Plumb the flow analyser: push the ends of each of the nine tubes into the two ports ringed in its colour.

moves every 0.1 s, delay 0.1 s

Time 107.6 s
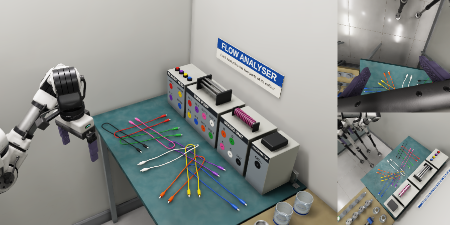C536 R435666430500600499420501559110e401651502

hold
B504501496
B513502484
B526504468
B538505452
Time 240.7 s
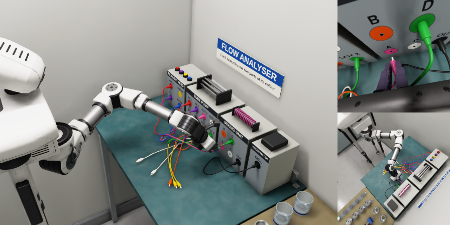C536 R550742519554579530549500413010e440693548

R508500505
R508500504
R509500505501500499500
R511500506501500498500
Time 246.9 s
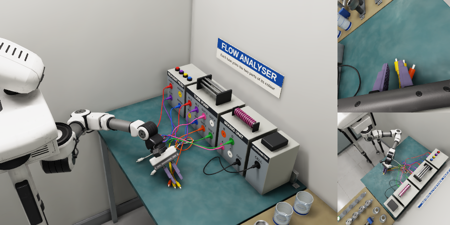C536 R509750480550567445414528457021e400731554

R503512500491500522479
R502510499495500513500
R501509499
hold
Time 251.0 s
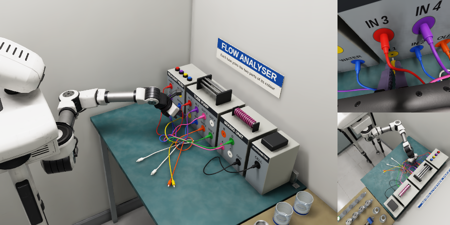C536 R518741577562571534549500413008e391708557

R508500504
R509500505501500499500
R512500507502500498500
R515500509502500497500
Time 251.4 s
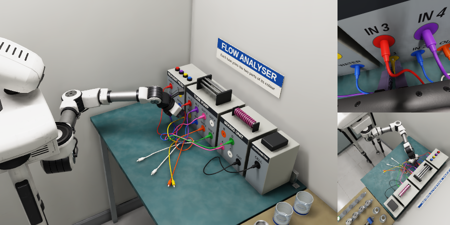C536 R520741578561571534549500413008e394708557

R515503509502500496500
R509503507
R500501500499500501500
hold
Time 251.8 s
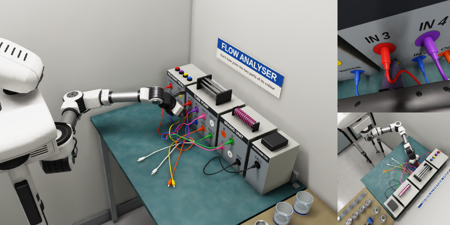C536 R523740579564568536549500413000e395709557

hold
hold
hold
R501501501
hold
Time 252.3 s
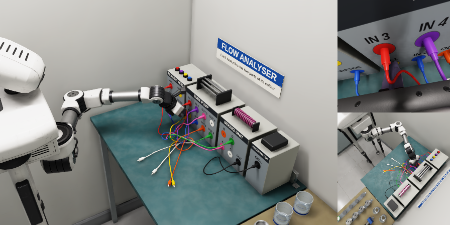C536 R523740579563570535549500413000e396708557

R500500501500500500523
hold
R499499500
R498499500
R497500498
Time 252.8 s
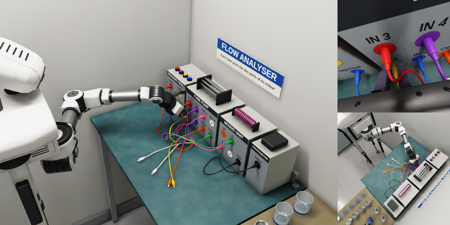C536 R522740579563569535549500413022e395708557

R495500496
R495500496
R497500498
hold
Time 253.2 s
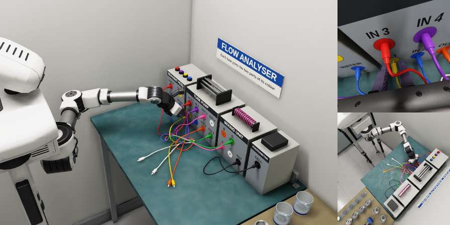C536 R521740578563569535549500413023e394708557

hold
R498503499
R497506498501499499500
R498508499
R501509500
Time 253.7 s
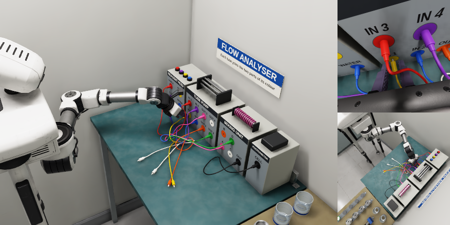C536 R520741578563569536549500413023e393709557

hold
hold
R500500500
R500500500500500500477
hold
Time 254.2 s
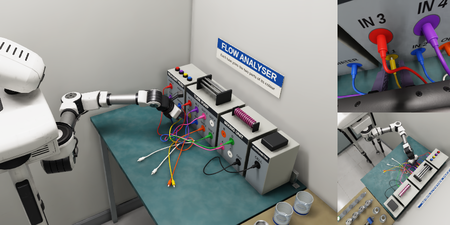C536 R520743578563569536550500413023e393711557

hold
hold
hold
hold
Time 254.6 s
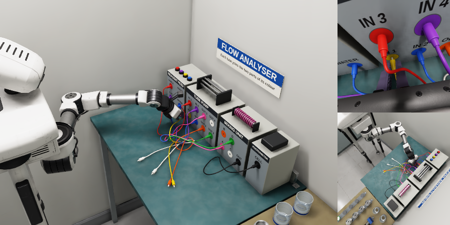C536 R520743578563569536550500413010e393711557

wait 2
R500499500
R501499501499501501500
R505499504500501500500
R510500506501500498500
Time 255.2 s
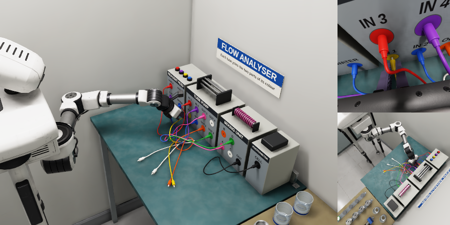C536 R520743578562570535549500413010e393710557

R515500509502500496500
R519500511503500495500
R519500511
R516501509
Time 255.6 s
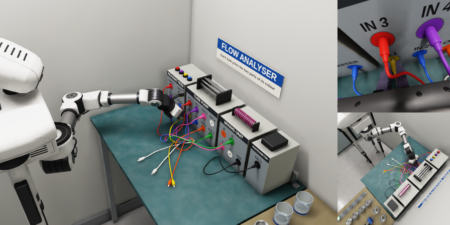C536 R521743579563569536550500413011e394711557

R510501506502500497500
R507500504501501498500
R503500502500501499500
R500500500500500500500
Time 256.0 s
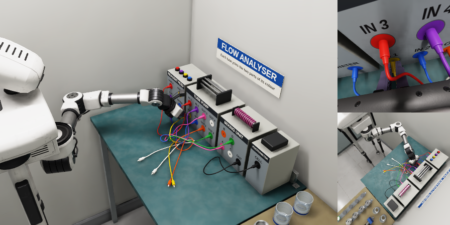C536 R522743579563569536549500413010e395711557

R500500499
hold
hold
R500500499500501500513
hold
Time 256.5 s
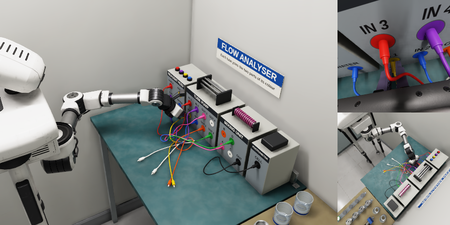C536 R522743579562569536550500413010e395710557

hold
hold
hold
hold
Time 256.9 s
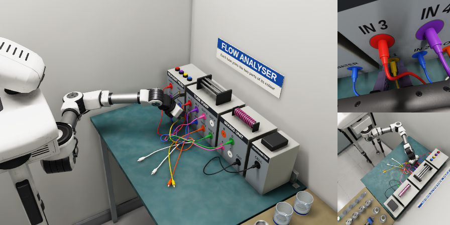C536 R522743579563569536549500413023e394710557

hold
hold
R499500500501500498500
R499500500501500497500
R499501500502500497500
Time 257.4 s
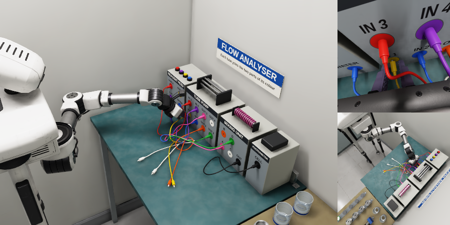C536 R521743579563569536549500413023e394711557

R499501500502500497500
hold
R499499500
hold
